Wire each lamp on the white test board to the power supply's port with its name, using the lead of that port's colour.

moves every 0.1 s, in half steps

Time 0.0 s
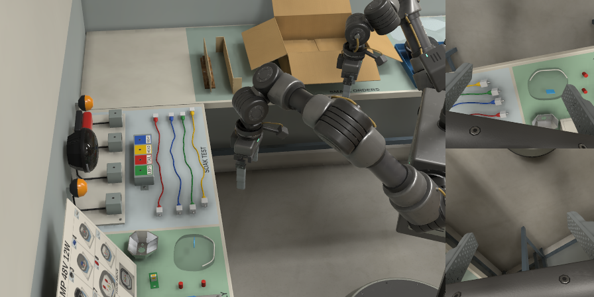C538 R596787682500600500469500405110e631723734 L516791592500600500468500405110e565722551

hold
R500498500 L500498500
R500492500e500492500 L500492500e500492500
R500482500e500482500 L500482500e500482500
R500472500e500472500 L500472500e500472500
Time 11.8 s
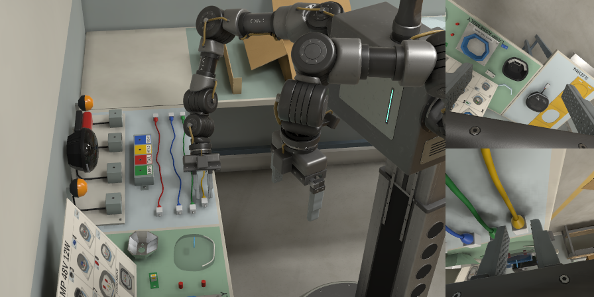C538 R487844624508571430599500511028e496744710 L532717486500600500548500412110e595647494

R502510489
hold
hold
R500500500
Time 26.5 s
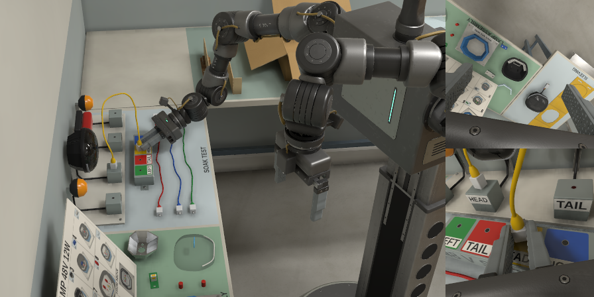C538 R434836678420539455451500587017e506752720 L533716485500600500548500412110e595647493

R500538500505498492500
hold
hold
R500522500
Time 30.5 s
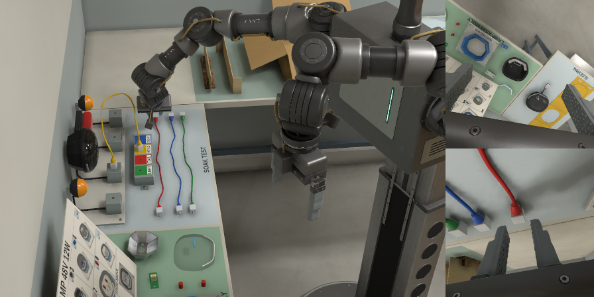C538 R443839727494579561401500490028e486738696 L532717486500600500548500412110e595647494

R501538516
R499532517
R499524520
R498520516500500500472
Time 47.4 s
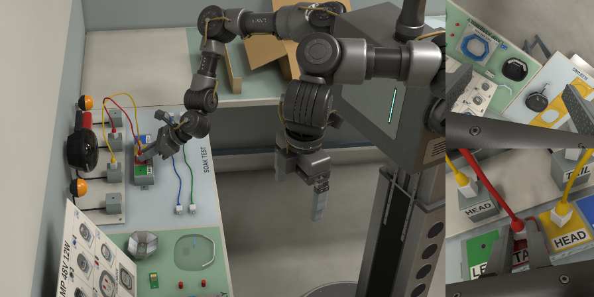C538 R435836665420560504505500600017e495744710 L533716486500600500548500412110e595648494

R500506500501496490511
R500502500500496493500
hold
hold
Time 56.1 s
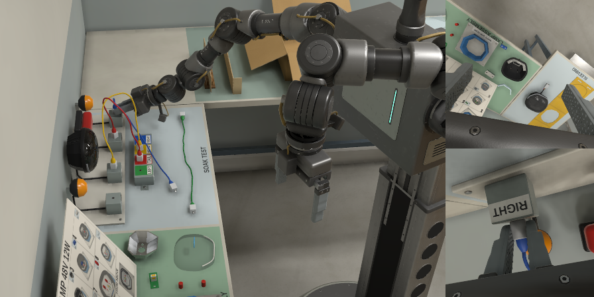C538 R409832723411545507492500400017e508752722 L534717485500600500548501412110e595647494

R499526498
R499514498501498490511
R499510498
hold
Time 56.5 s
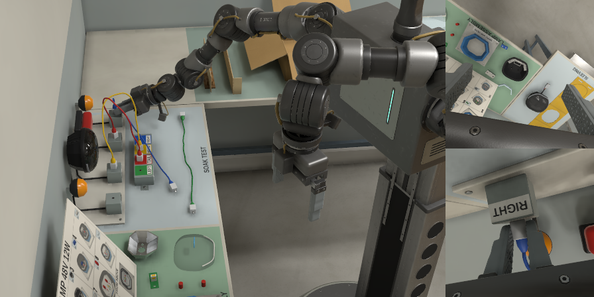C538 R409833723412547506493500400023e508750723 L532717486500600500548500412110e595648494

R500500500500500500500
hold
R499500498500500500495 L497502499
R498500501
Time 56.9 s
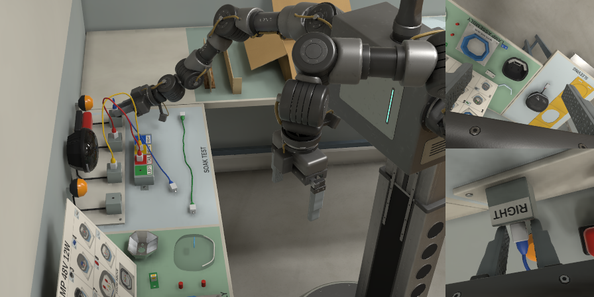C538 R409833722412547506493500400028e509750723 L532717486500600500548500412110e595647494

hold
R501500502500500500505
R500500500
R500498500
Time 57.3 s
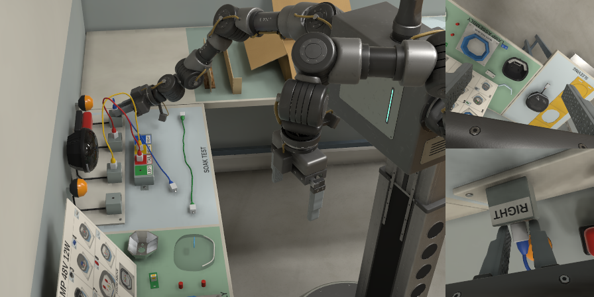C538 R409833723412547506493500400028e509750723 L532717486500600500548500412110e595648494

R507492500
R521484499
R534478497
R546472497
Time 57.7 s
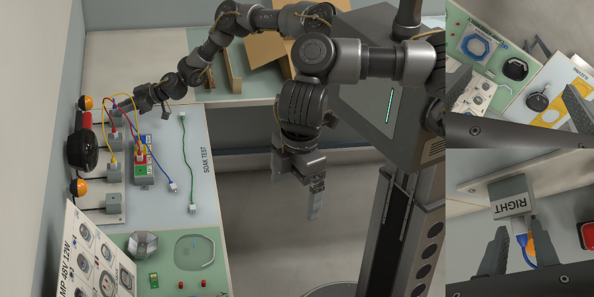C538 R413830722412547506493500400028e510746727 L532717486500600500548500412110e595648494

R557472485501494497500
R572476468501486494500
R583484444501468487500
R591492427501448480500
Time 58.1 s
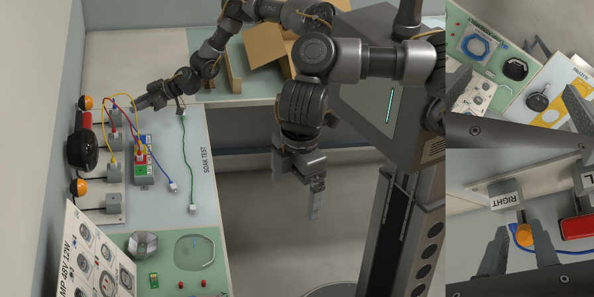C538 R426826717414551498502501400028e516737734 L532717486500600500548500412110e595648494

R591498420504428473500
R588500422508418471500
R583500422512416471500
R583500422515414471500
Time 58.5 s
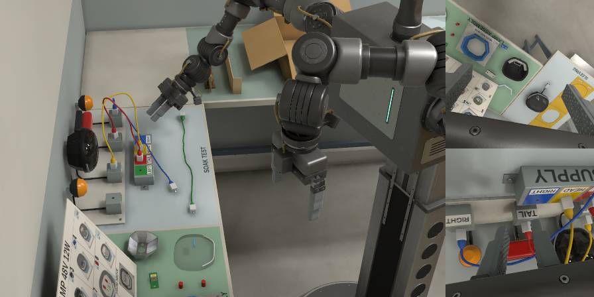C538 R443825702434566463550501413028e521727739 L532717486500600500548500412110e595648494

R577500417520414475500
R568500413524412478500
R552500404527414480500
R535498396530414483500
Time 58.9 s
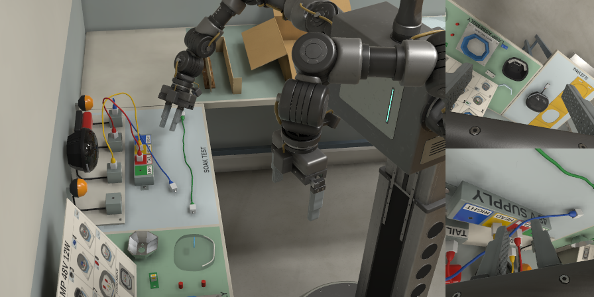C538 R456826685472580447589501455028e519725738 L532717486500600500548500412110e595648494

R515498390531414489500e420540432
R496498388532414494500e398542404
R484498387532416498500e387532380
R477500384532418501500e388522360
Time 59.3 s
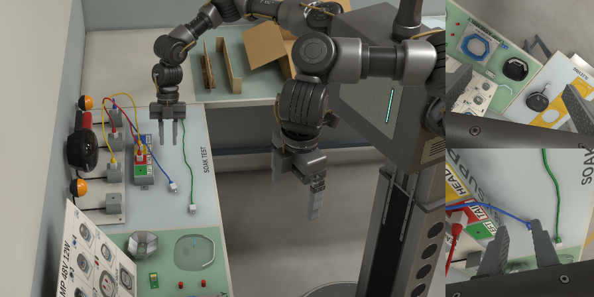C538 R458826664504591459599501510028e501733722 L532717486500600500548500412110e595648494

R476508389527432504500
R479520397520448506500
R488532422512468504500
R493538449
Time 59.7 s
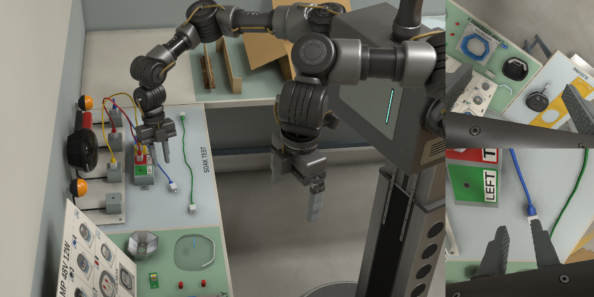C538 R454829645513596475589500546028e487736698 L532717486500600500548500412110e595648494

R499538477503496501500
R501534490
R501522497
R502510499
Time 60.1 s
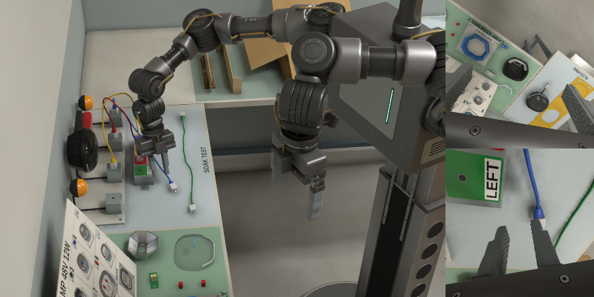C538 R454836642514596476588499547028e485740693 L532717486500600500548500412110e595648494

hold
hold
hold
R507488507490502495500
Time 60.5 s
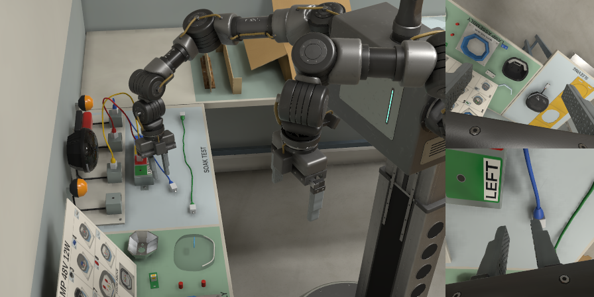C538 R454836641514596476588499547028e485740693 L532717486500600500548500412110e595648494

R514478515476506489500
R526474521462510482500
R532480520453514478500
R528500513456512481500
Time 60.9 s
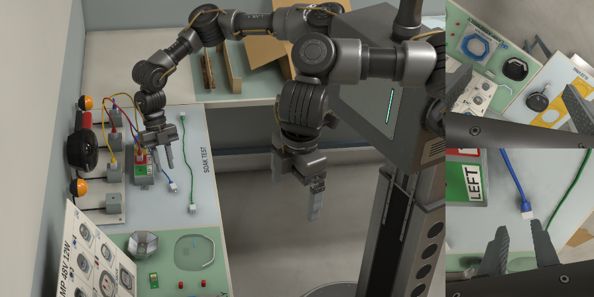C538 R458832644521587455591500542028e490741704 L532717486500600500548500412110e595648494

R519520500467508486500
R511530491483504492500
R505526490
R503516493
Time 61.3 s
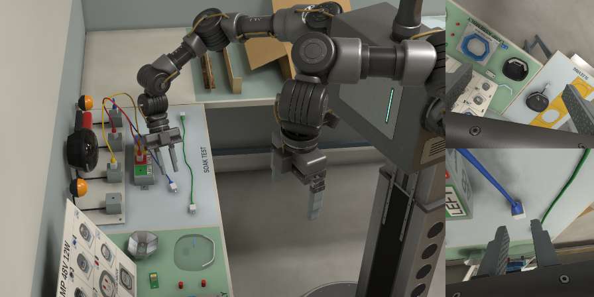C538 R460836644525578442592500539028e493746705 L532717486500600500548500412110e595648494

hold
hold
hold
hold
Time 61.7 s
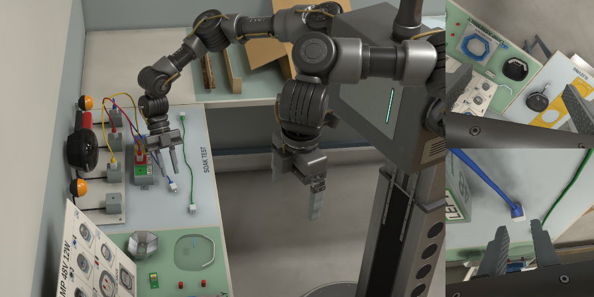C538 R461837644525578442592500539028e493746705 L532717486500600500548500412110e595648494

R500514493500496500500
R501530487500494500500
R505536482500494500500
R508532483
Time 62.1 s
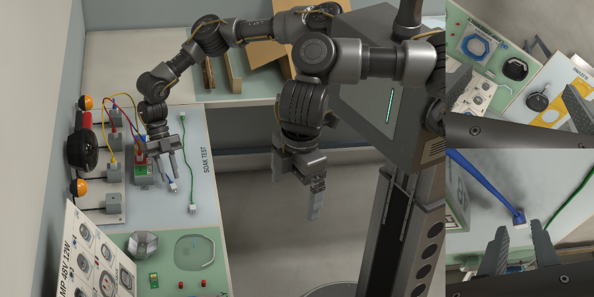C538 R461841642526578443591500541028e491749701 L532717486500600500548500412110e595648494

R509526485
R507520486500500500472
hold
R501504497
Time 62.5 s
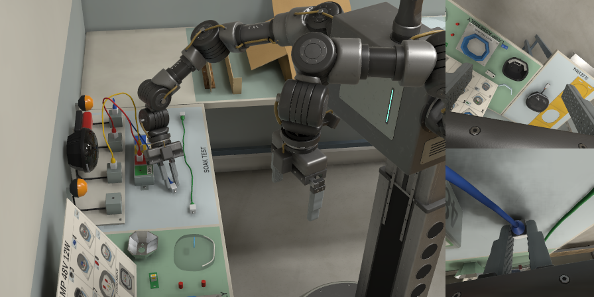C538 R462845639527578443591499542017e491752698 L532717486500600500548500412110e595648494

hold
hold
hold
R500486500
R500468500501500502500
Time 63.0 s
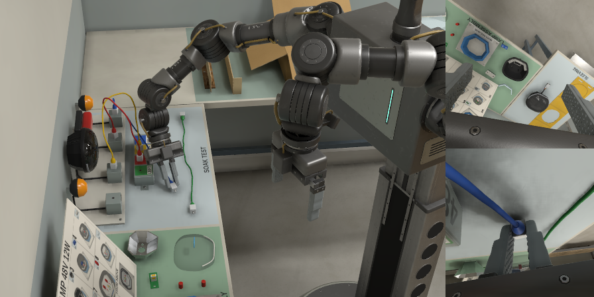C538 R462844639527578443591499542017e491752698 L532717486500600500548500412110e595648494

R498440504505496504500
R499424513512490507500
R494416535530476516500e485422517
R490422561548464526500
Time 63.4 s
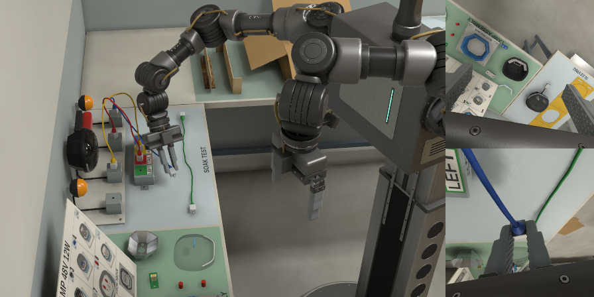C538 R461830644525586456586501551017e491742704 L532717486500600500548500412110e595648494

R482440583559454540500
R481466596561450546500
R481484603559450555500
R479492607555450560500
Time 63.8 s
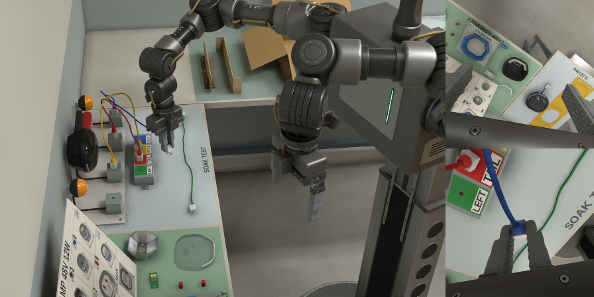C538 R458823662501600498565501576017e489730706 L532717486500600500548500412110e595648494

R475496605549450564500
R469500599542450565500
R458506587534454564500
R450514578526458559500
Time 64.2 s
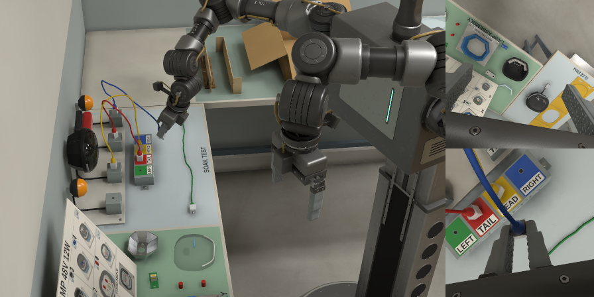C538 R451824680457589517537500593017e496729717 L532717486500600500548500412110e595648494

R440518565519468547500
R432522556512480533500
R431522540505488518500
R441520524
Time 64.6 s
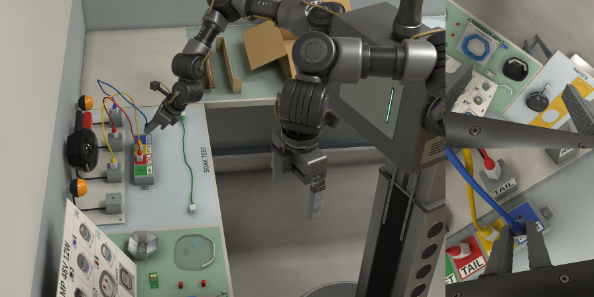C538 R438828690438577516525499597017e503732724 L532717486500600500548500412110e595648494

R455516512
R468512506
R482508505
hold
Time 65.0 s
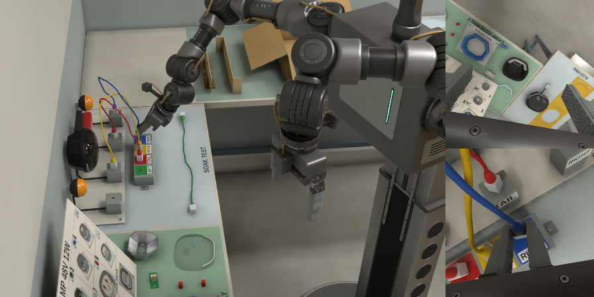C538 R433830691438577516524500597017e502733723 L532717486500600500548500412110e595648494

R498500501
hold
hold
hold
R500500500
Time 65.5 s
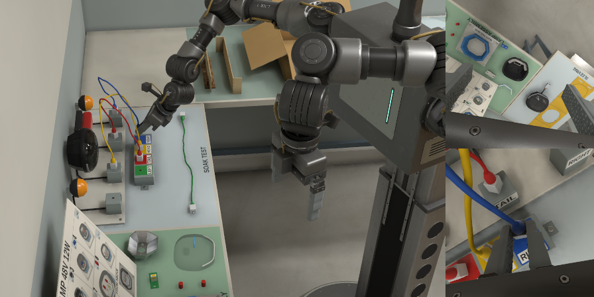C538 R432830691438577516524500597017e502733722 L532717486500600500548500412110e595648494

R500502500
R500512500
R501526497
R501534497
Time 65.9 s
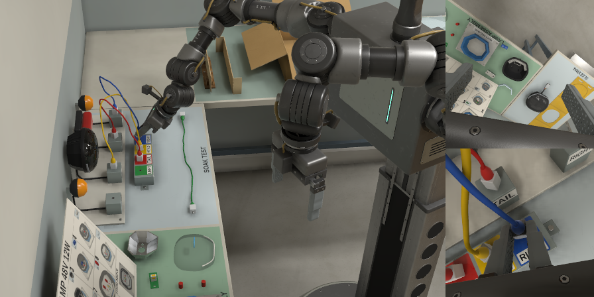C538 R432833691438577516524500597017e501735722 L532717486500600500548500412110e595648494

R501534497
R500532500
R500534500
R498536501
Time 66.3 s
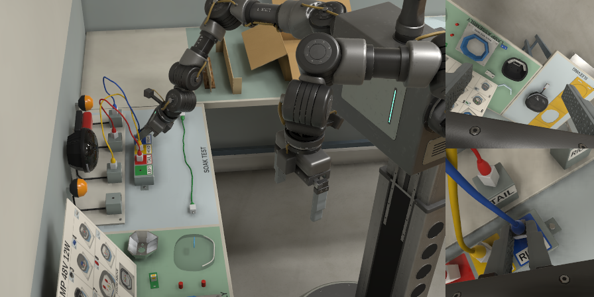C538 R433835691436575517525500597017e500737720 L533717485500600500548500412110e595648494

R498536501
hold
R498530501
hold
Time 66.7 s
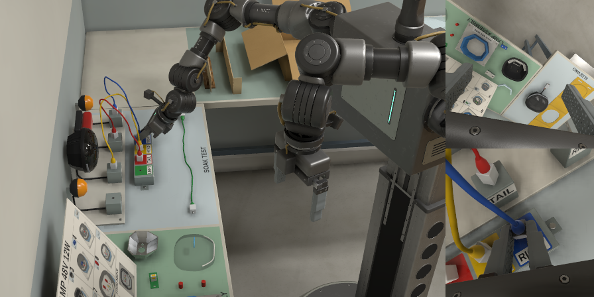C538 R433836691436575517525500597017e500738720 L533717485500600500548500412110e595648494

hold
hold
R497504502
R498500501
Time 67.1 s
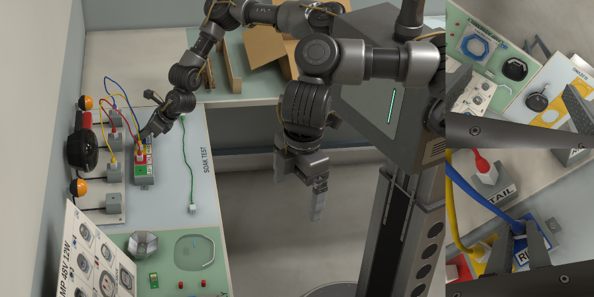C538 R433836691436575516525500597017e500737720 L533717485500600500548500412110e595648494

hold
R499500498500500500511
R500500500500500500500
hold
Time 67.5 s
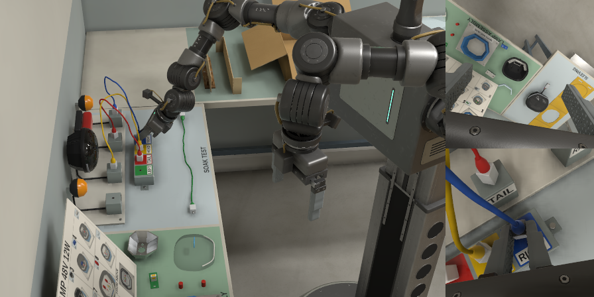C538 R433836691438576516524500597023e501737720 L532717486500600500548500412110e595648494

hold
R500498500
R508488497
R518476495
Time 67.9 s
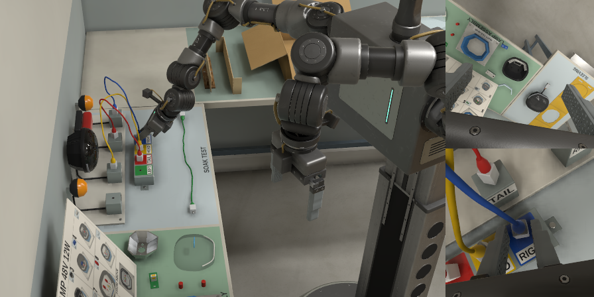C538 R433835690438577516524500597028e501736721 L532717486500600500548500412110e595648494

R527466494
R534460490
R547460477498506494500
R562464463495512484500
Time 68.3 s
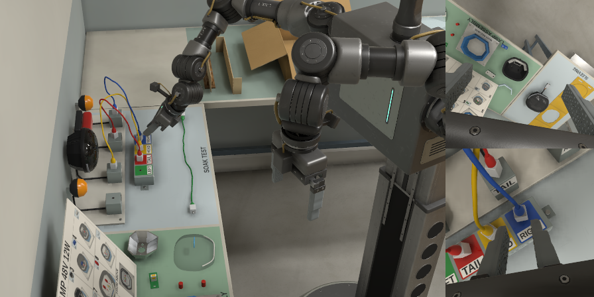C538 R441827687440578516526500596028e503733724 L532717486500600500548500412110e595648494

R575476447489526469500e464486466
R580486436483538456500e446490439
R579492430477550446500e442486428
R576494427472554442500e456490443
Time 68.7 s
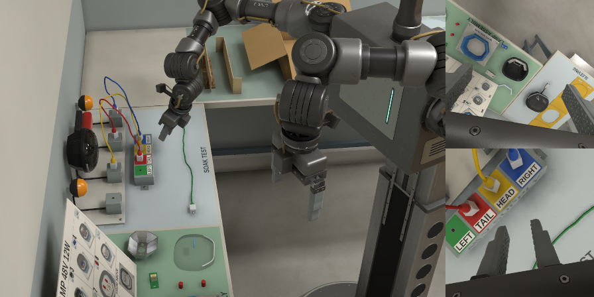C538 R456825675469594516550501587028e496730716 L532717486500600500548500412110e595648494

R571496423463556443500e472494461
R567500416457556445500e487502480
R559500411450558449500e497504495
R553502406446556454500e509516511
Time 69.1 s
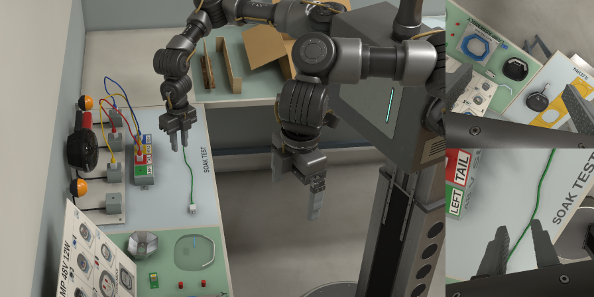C538 R468824659505600492578501562028e492730711 L532717486500600500548500412110e595647494

R546504401443556460500e525530527
R537508400439556465500e532536534
R528514396437556472500e533538533
R519518397436552479500
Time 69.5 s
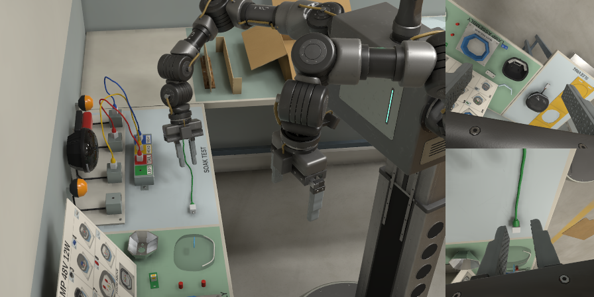C538 R475826640515586451596500529028e497736716 L532717486500600500548500412110e595648494

R515526402446542487500
R511536417461530492500
R506540436476518496500
R503542457487510499500
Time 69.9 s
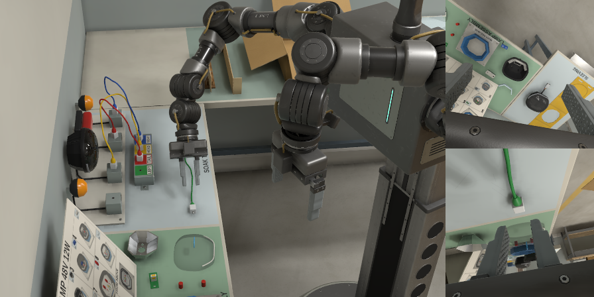C538 R477833625508572431599499512028e500745716 L532717486500600500548500412110e595648494

R503536475
R503526486
R501516494
hold
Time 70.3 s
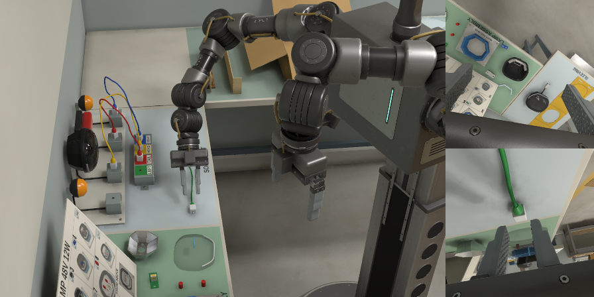C538 R477838622508571430599500511028e500750713 L532717486500600500548500412110e595648494

hold
hold
R502512489
R503526479
R504534473500498500500
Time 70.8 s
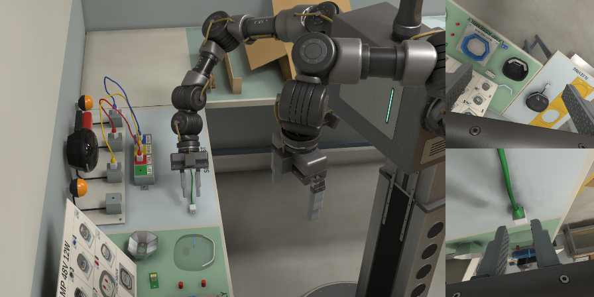C538 R477840621508571430599500511028e500752712 L532717486500600500548500412110e595648494

R503530475
R504524476
R502518482500500500472
R502510489
